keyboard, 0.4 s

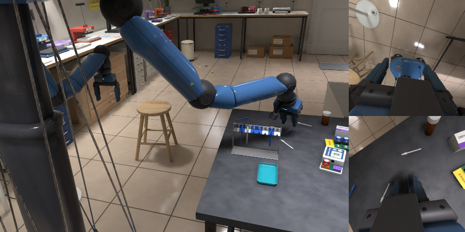R 451 532 1058, 32 87 38, 76 1 -66, 34. L -346 499 1317, 0 100 0, 97 0 -23, 94. Base. Camera 581, -2 42 91, 100 4 0

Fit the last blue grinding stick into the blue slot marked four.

R> f3
